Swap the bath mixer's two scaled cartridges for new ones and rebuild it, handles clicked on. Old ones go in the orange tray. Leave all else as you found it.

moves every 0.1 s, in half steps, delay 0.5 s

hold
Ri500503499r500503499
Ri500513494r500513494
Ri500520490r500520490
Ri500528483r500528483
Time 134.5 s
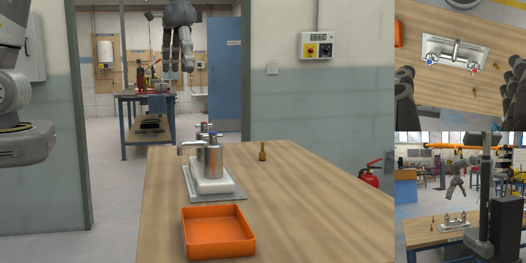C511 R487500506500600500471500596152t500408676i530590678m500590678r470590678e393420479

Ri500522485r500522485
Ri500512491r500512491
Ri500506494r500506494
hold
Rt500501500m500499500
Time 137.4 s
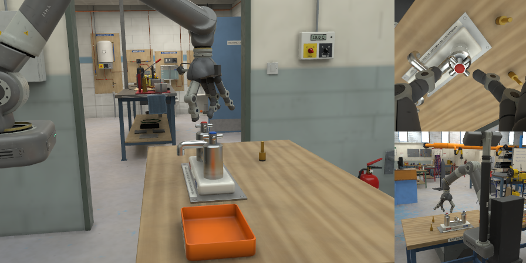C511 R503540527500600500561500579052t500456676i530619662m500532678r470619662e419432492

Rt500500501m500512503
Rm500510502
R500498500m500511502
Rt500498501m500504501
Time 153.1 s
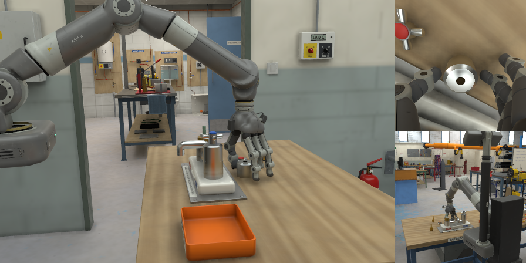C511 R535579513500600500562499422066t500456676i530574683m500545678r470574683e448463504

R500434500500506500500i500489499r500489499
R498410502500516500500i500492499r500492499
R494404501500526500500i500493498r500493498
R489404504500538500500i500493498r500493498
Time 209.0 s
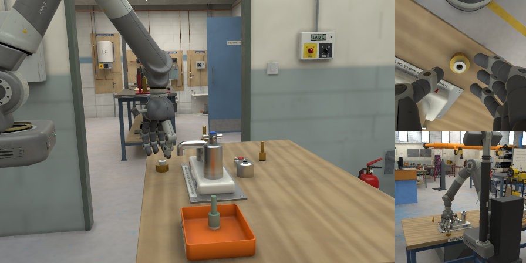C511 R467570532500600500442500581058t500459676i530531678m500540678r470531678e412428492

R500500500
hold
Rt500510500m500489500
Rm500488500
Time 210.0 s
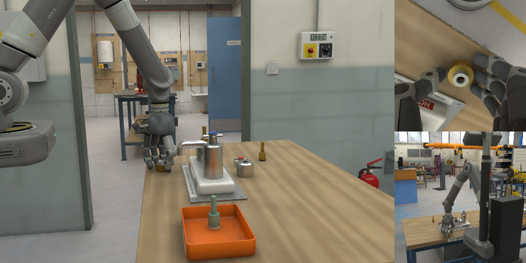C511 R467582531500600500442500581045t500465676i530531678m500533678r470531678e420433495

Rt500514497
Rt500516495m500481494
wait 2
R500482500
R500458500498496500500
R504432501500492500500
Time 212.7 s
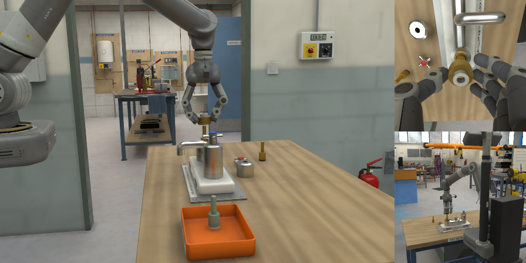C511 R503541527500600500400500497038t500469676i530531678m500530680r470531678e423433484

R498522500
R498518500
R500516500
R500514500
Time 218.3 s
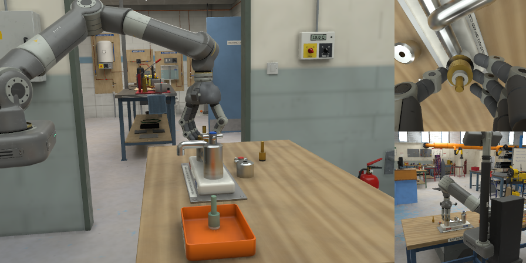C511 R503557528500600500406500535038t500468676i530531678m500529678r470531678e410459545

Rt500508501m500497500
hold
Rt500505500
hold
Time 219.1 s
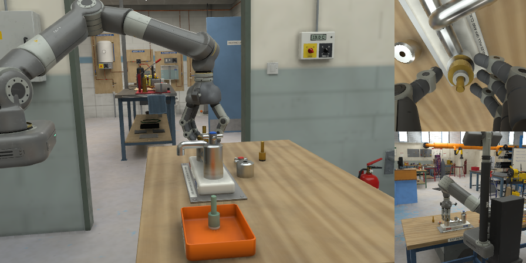C511 R503558528500600500406500534059t500457676i530531678m500539679r470531678e411459545

R500498498500386500500
R500500498500386500500
R500500500500386500500
R500500500500386500500
R500498500500388500500
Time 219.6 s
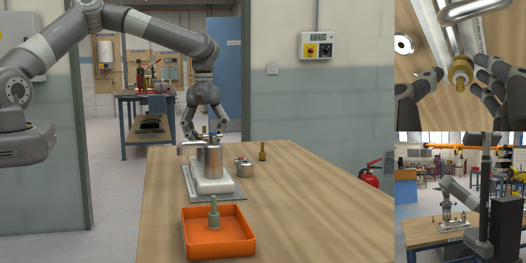C511 R503558528500600500400500508057t500459676i530531678m500539679r470531678e411457543

R498498500500386500500
R500500500502386500500
R500500500502388500500
R500500500500390500500
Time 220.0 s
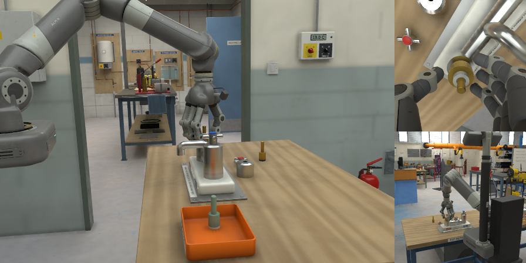C511 R503558527500600499431500428057t500459676i530531678m500539679r470531678e413448532

R498500500500390500500
R500498500500392500500
R500500498500392500500
R500500500500392500500
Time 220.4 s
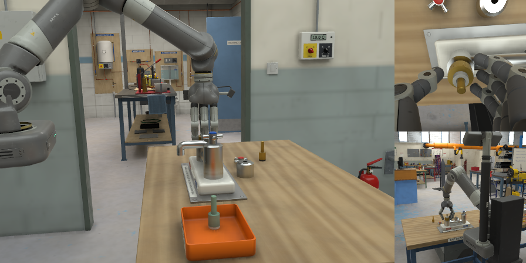C511 R503558527500600500512500401057t500459676i530531678m500539679r470531678e416442522

R500500500500394502500e510496475
R500500500500392502500
R500500500500392500500
R500500498500392500500
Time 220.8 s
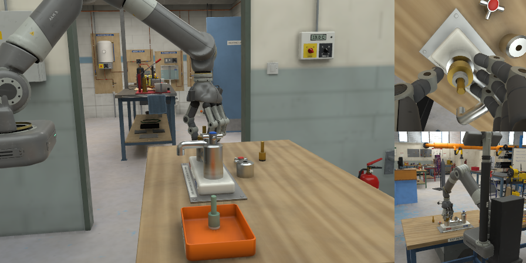C511 R503558527500600500583500444057t500459676i530531678m500539679r470531678e419439513

R500500498500392500500
R500500500500394500500
R498500500500394502500
R500500500500396502500
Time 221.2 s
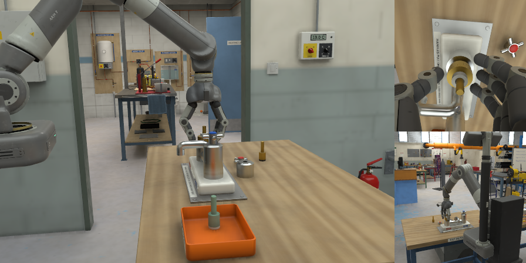C511 R503558528500600500597500525057t500459676i530531678m500539679r470531678e421437507

R502500500500398500500
R500500500500396500500
R498500500500396500500
R498500500500398500500
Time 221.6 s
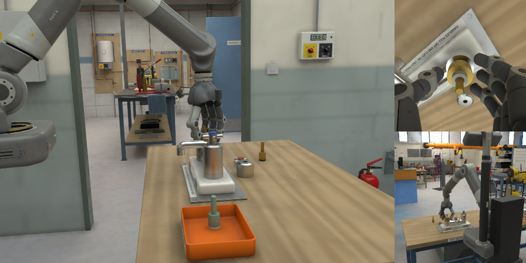C511 R503558527500600500546500589057t500459676i530531678m500539679r470531678e424436500

R500502500500398502500
R500500500500398502500e511504481
R500500500502396500500
R500500500500396500500
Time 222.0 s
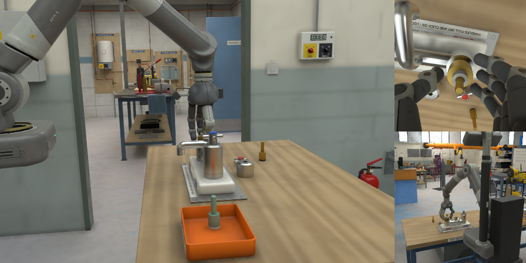C511 R503558527500600500467500594057t500459676i530531678m500539679r470531678e426437494

R500500498500422500500
R500500500500464500500
hold
hold
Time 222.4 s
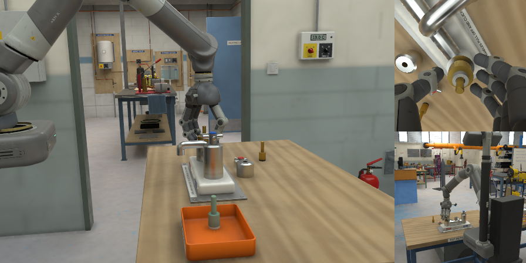C511 R503558527500600500409500542057t500459676i530531678m500539679r470531678e429437489

hold
Rt500510500m500487500
hold
Rm500488500
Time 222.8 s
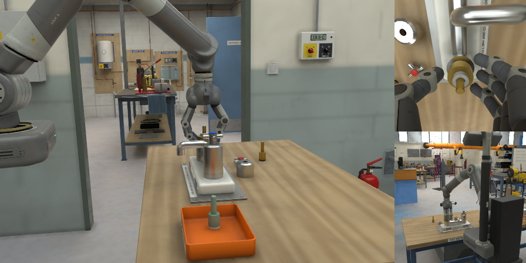C511 R503558527500600500400500496057t500459676i530531678m500539679r470531678e430438485

Rm500492499
Rt500505500m500488498
Rt500507499m500483496
Rt500509498m500482495
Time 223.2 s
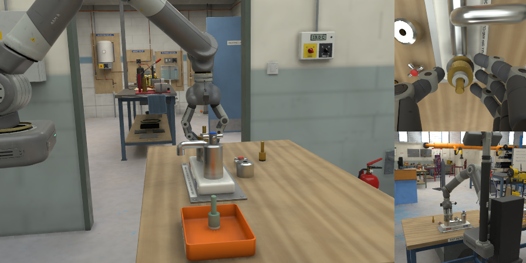C511 R503558527500600500400500497047t500463676i530531678m500533679r470531678e430438485

Rt500511497m500482494
Rt500513496m500482494
Rt500514496
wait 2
R500500500500544500500
R500500500500588500500
R500500500500602500500
R500500500500606498500
R500500500500606498500
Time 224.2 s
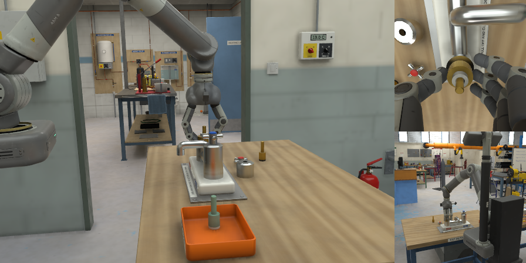C511 R503558527500600500400500497038t500468676i530531678m500529679r470531678e430438485

R500500500500606500500
R500500500500608500500
R500500500500608500500e487498532
R500500500500606500500
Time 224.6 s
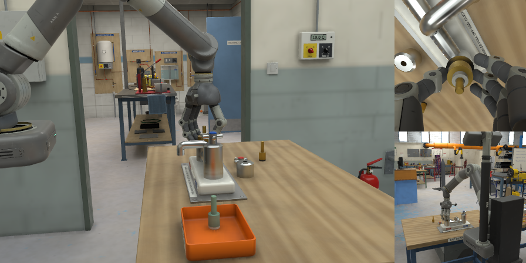C511 R503558527499600500418500558037t500468676i530531678m500529679r470531678e429437488

R500500500498606500500
R500500498498606500500
R500500500500606500500
R500500500500608500500
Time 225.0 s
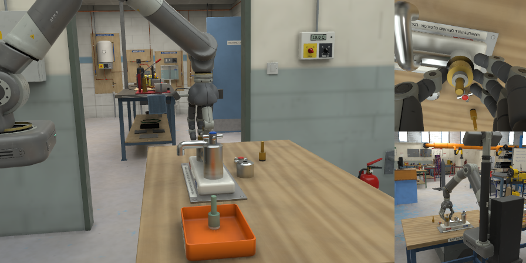C511 R503558527500600500488500599037t500468676i530531678m500529679r470531678e426437493

R500500500500608500500
R500500500500606500500
R500500500500606500500
R500500500500606500500
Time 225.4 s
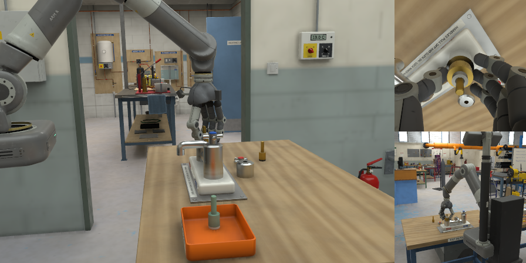C511 R503558527500600500565500576037t500468676i530531678m500529679r470531678e424437500

R500500500500606500500
R500500500500606500500e486512540
R500500500500608500500
R500500500500608500500
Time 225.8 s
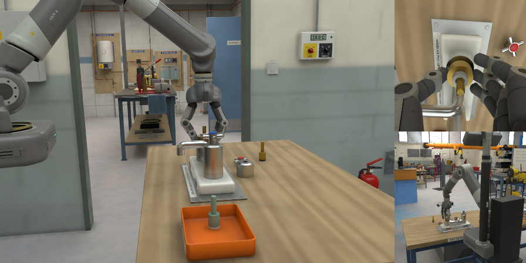C511 R503558527500600500600500503037t500468676i530531678m500529679r470531678e422437506

R500500500500606500500
R500500500500606500500
R500500500500606500500
R500500500500606500500
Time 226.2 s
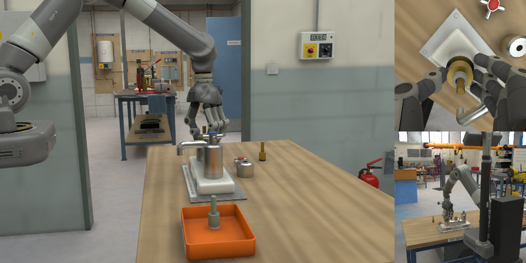C511 R503558527500600500570500428037t500468676i530531678m500529679r470531678e419439514

R500500500500606500500
R500500500500608500500
R500500500500608500500
R500500500500606500500
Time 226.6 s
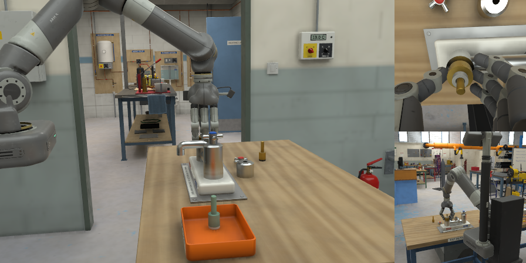C511 R503558527500600500493500400037t500468676i530531678m500529679r470531678e416442522

R500500500500606500500
R500500500500606500500
R500500500500600500500
R500500500500564500500
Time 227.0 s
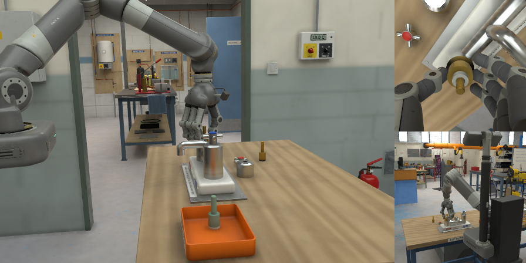C511 R503558527500600500421500438037t500468676i530531678m500529679r470531678e413447531

R500500500500522500500
hold
hold
Rt500485499m500512500
